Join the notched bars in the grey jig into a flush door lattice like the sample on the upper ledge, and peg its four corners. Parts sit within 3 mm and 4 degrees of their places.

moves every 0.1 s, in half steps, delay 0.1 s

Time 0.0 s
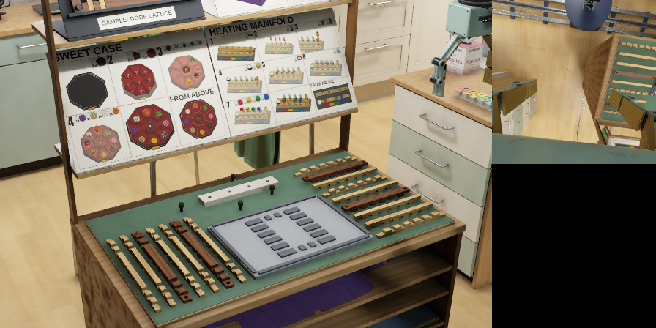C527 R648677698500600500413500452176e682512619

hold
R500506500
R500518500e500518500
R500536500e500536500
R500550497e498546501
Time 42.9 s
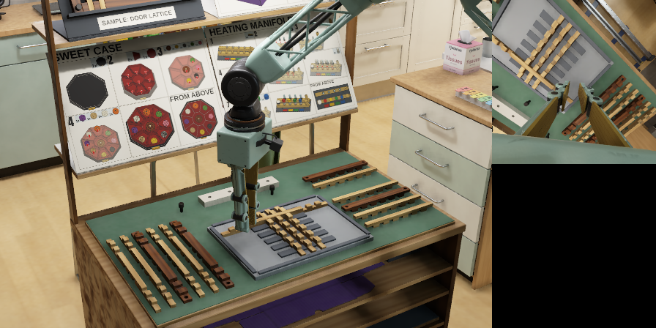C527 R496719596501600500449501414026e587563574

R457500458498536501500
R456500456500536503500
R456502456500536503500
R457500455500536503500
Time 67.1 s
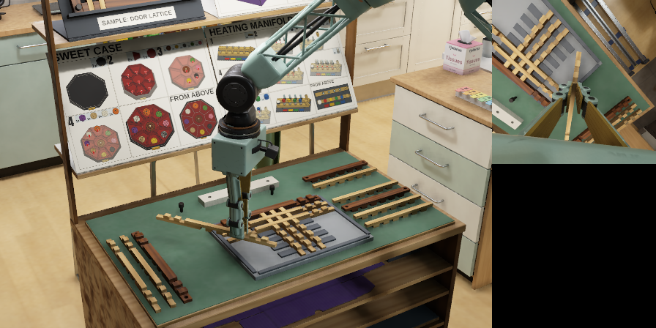C527 R497719592499600499467499406011e589560573

R563498539502464499500
R563500541500462497500
R562498540500464497500
R562500540500464497500
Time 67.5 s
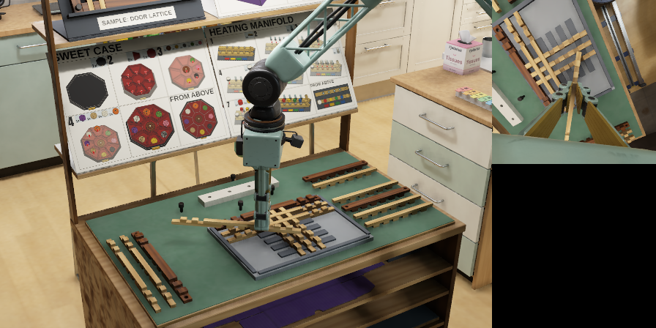C527 R511719601499600499494499400011e597555578

R563500539502462496500
R564500540502462496500
R564500540500464497500
R563498541502464499500
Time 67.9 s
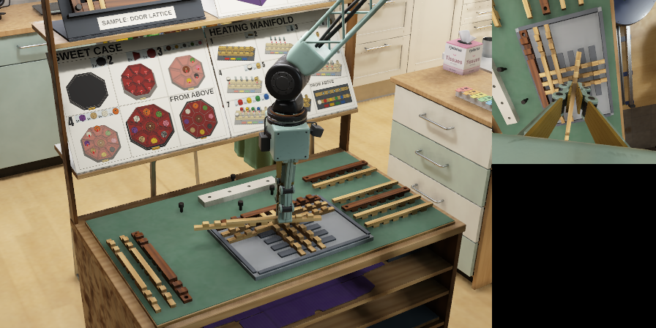C527 R524719609500600500522500402011e604550583

R560502538502464499500
R556506537500466497500
R539514525500478497500
R521522513500488497500
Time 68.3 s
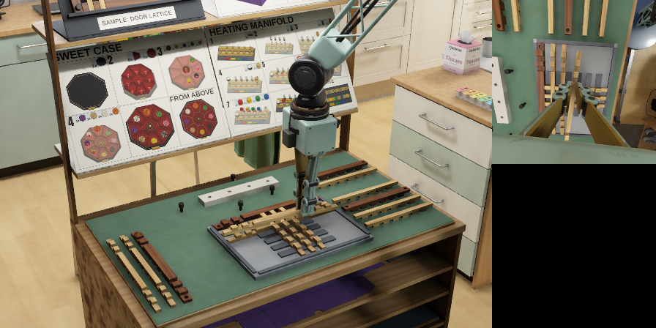C527 R536720617499600499546500411011e609547587

R508520504
R501508502
hold
hold
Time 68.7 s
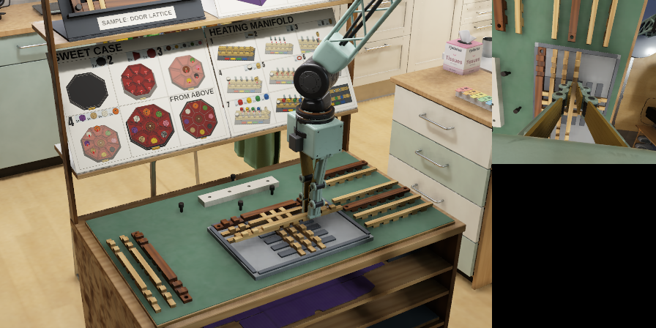C527 R538723618500600499549499413011e608548588

hold
hold
R500502500
hold
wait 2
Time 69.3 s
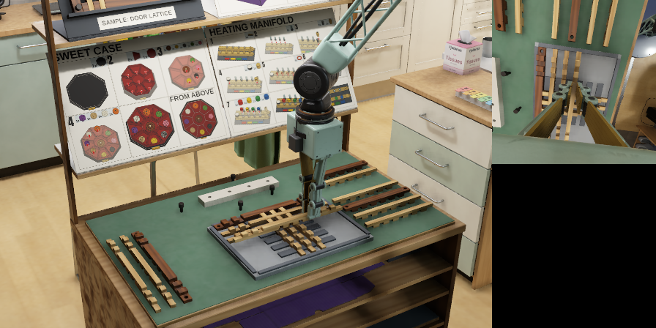C527 R538723618500600500548499413011e608549588

R500504500
R500508500
R500514500
R500518500
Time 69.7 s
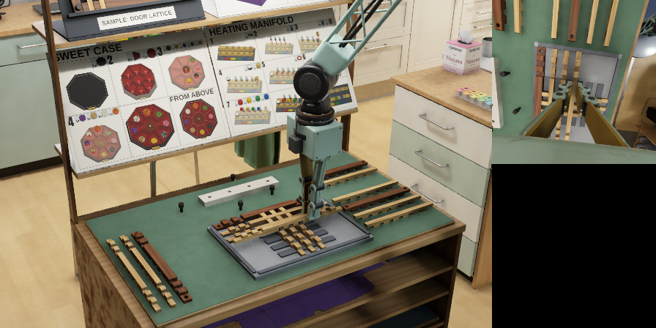C527 R538725618500600500548499413011e607549588

R500520500501500502500
R500518500
R502510499
R500506500
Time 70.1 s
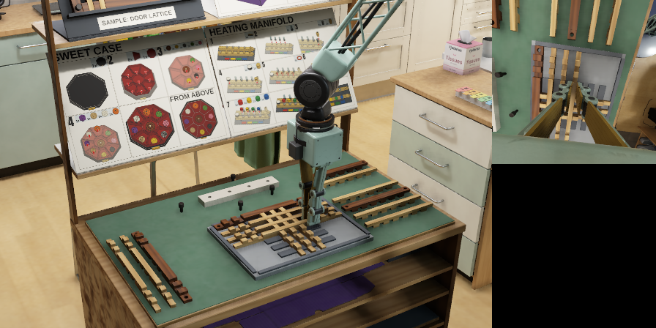C527 R538728618500600500549500413011e605551589

hold
hold
hold
R500504500500500500510
R500504500500500500507
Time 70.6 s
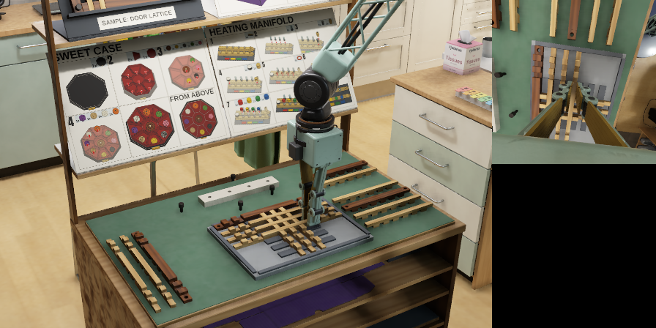C527 R538728618500600500548500413011e605551589

hold
hold
hold
hold
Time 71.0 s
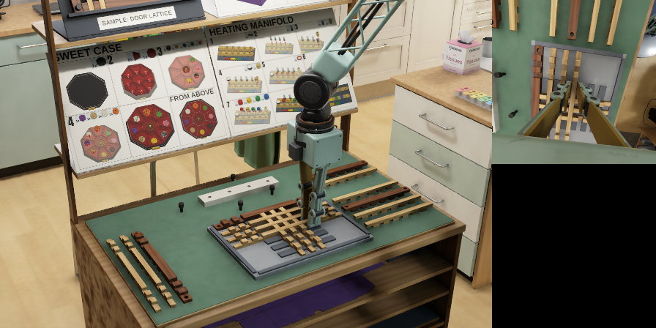C527 R538729618500600500548500413018e605551589

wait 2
R492464494500504500500
R481434487500510500500
R461440475500520500500
R439478464499532498500
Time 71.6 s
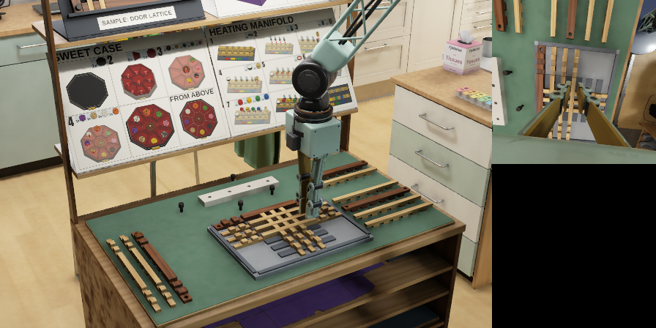C527 R534719616499600500542501409018e608547585

R430500456499538498500
R432500455500538500508
R433500457500536500500
R432502458498536501500
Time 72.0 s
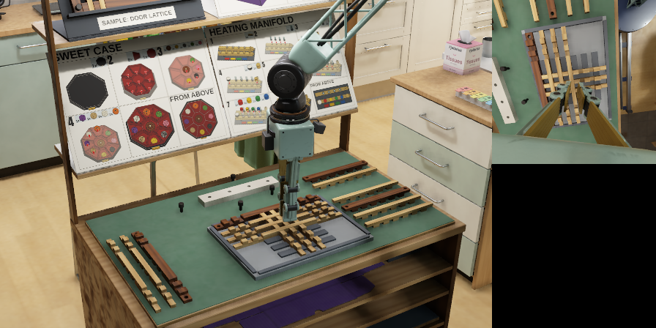C527 R520719607501600500515500401024e600552580

R430500456500536503500
R432500458500536503500
R430500456500536503500
R432500458500538503500
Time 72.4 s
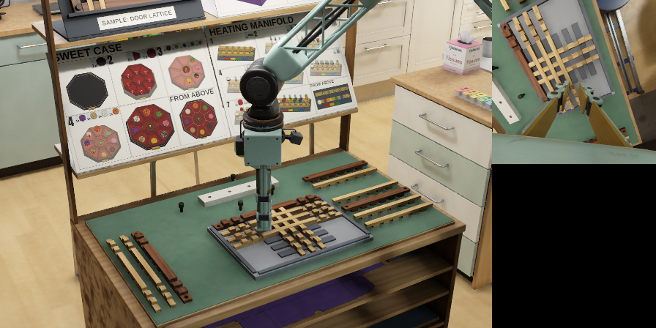C527 R505719597501600500488501401026e592558574

R430500456500538503500
R432500458500536503500
R432502458498536504500
R433500457498536504500
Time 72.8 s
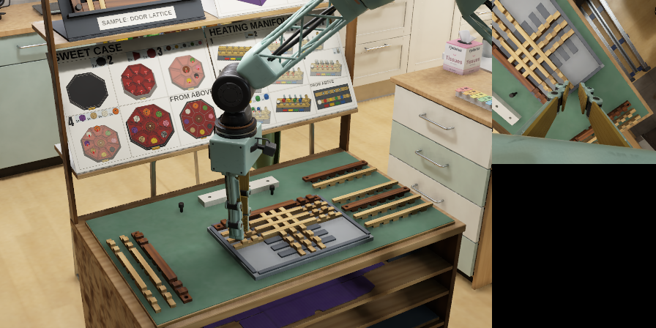C527 R490719588501600500461501408026e584566569

R433500457500536503500
R430500456500536503500
R432502458500536503500
R432500458500536503500
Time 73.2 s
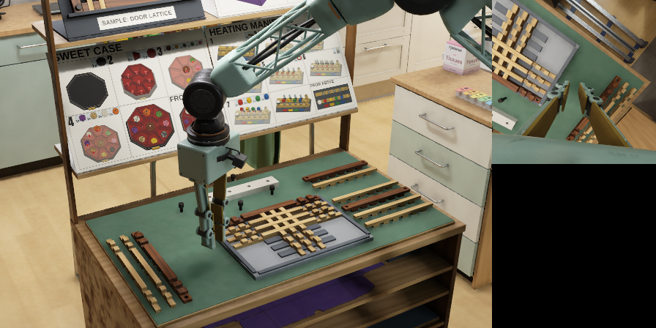C527 R476718579502600500437501422026e576574564

R432500458500536503500
R432502458500536503500
R433506457499536506500
R438514460499534506500
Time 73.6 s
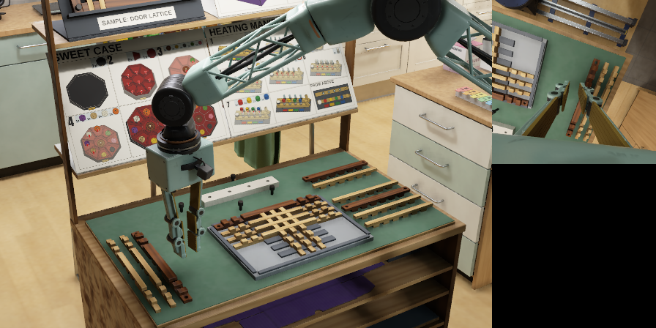C527 R462718570501600500419501442026e568585559

R458524475500522503500
R477530488500510503500
R493522498
R500510500
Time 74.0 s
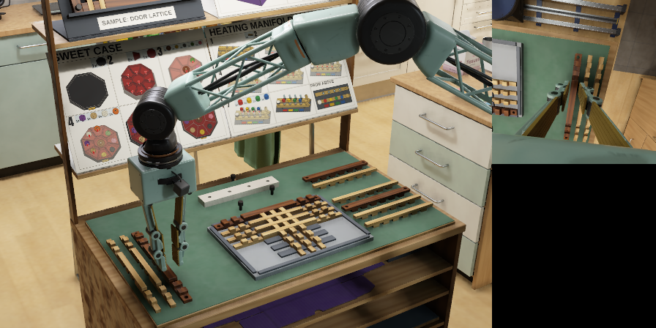C527 R456723566501600501413501451026e563592557

hold
hold
hold
R501520502
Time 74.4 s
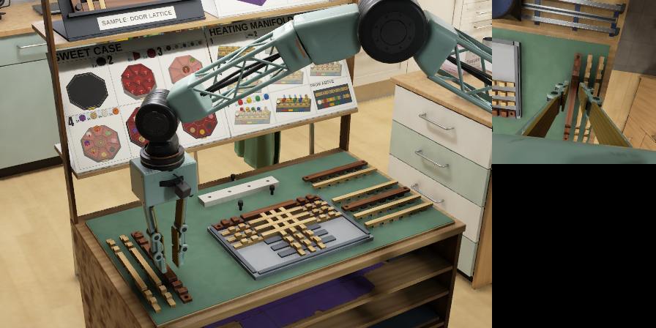C527 R456724566500600500413500451026e564591557

R500538503
R498542501
R500526500
hold
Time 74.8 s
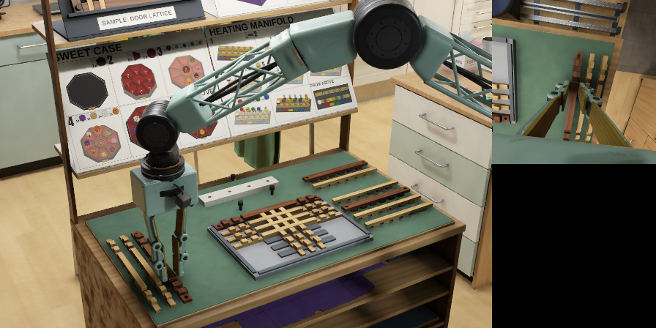C527 R456731566500600500413500451026e562595557

R500504500
hold
R500500500500500500474
hold
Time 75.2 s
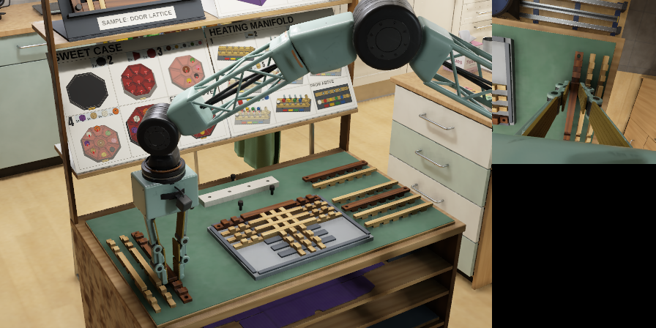C527 R456731566500600500413500451024e562595557

hold
hold
hold
hold
R501460502
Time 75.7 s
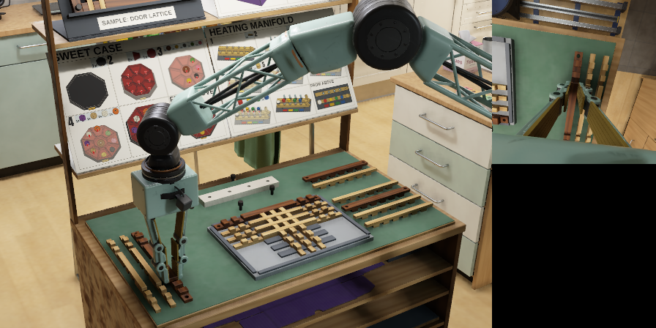C527 R456731566500600500413500451019e562595557

R510424502500496500500
R537426511500482500500
R563466520500470500500
R579492526499464498500
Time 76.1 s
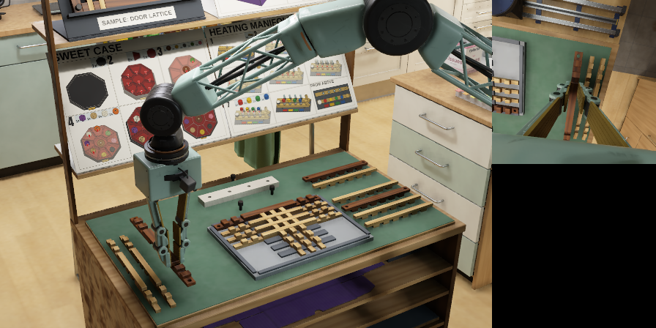C527 R461720568499600500417499444019e569582558

R581494526500462497500
R580500525501462494500
R580500525501464494500
R580498525501464494500
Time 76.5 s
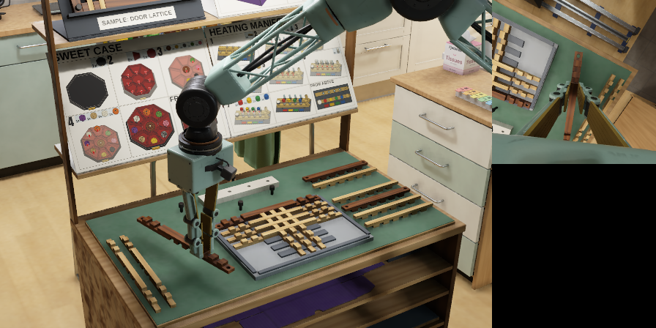C527 R478719573498600500436499423019e579569562

R580500525500462497500
R579500526500462497500
R580500527502464496500
R579500526502464496500
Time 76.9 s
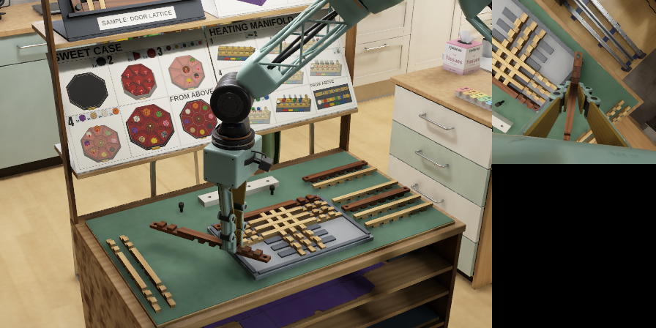C527 R495719579498600500460499408019e589560565

R580500525502462496500
R580498525500462497500
R580500525499462496500
R579500526499464496500
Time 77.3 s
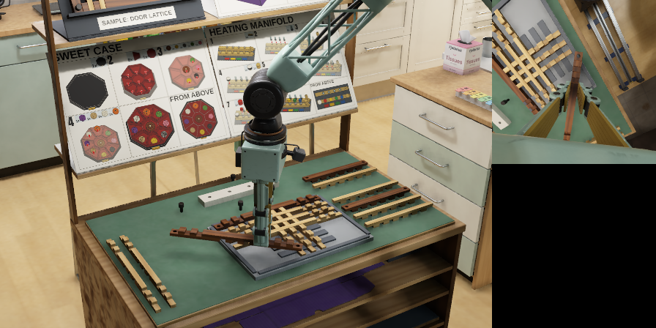C527 R512719584498600500487500401019e598552568

R579500526502464496500
R579498526502462496500
R580500525500462497500
R579500526500464497500
